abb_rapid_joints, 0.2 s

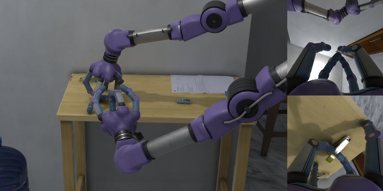R joints 58 8 17 24 -69 18, 824 -373 18, 29 -4 -96, 95 -12 29, 9, tips 0 -14 162, 116 0 177, 0 15 162, -115 0 177. L joints 42 -5 17 156 -105 -99, 712 -26 210, 28 -83 49, 21 -44 -87, 0, tips 0 25 179, 32 0 179, -1 13 156, -32 0 179. Camera 514 1433 853, 6 -91 -41, -100 -8 2
T_ROB_R: MoveAbsJ [58.4,7.9,17.4,23.6,-69.5,18.4], vmax, fine, tool0;
T_ROB_R: g_MoveTo 9.2;
T_ROB_R: Set_thumb [0.0,-14.0,162.1];
T_ROB_R: Set_index [115.6,-0.1,177.4];
T_ROB_R: Set_middle [0.3,14.8,161.8];
T_ROB_R: Set_ring [-115.0,0.0,177.4];
T_ROB_L: MoveAbsJ [41.9,-4.8,17.3,155.8,-104.5,-98.5], vmax, fine, tool0;
T_ROB_L: g_MoveTo 0.0;
T_ROB_L: Set_thumb [0.0,24.8,179.1];
T_ROB_L: Set_index [32.2,0.0,178.7];
T_ROB_L: Set_middle [-0.6,13.2,156.5];
T_ROB_L: Set_ring [-32.3,-0.3,179.0];

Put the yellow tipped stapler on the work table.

T_ROB_R: MoveAbsJ [58.4,7.9,17.4,23.6,-69.6,18.5], vmax, fine, tool0;
T_ROB_R: g_MoveTo 0.0;
T_ROB_R: Set_thumb [0.0,-9.0,159.1];
T_ROB_R: Set_index [115.3,0.0,177.1];
T_ROB_R: Set_middle [0.3,7.8,157.8];
T_ROB_R: Set_ring [-115.9,0.0,177.4];
T_ROB_L: g_MoveTo 0.1;
T_ROB_L: Set_index [32.3,0.0,178.6];
T_ROB_L: Set_middle [-0.9,13.1,156.0];
T_ROB_L: Set_ring [-32.4,-0.3,179.5];
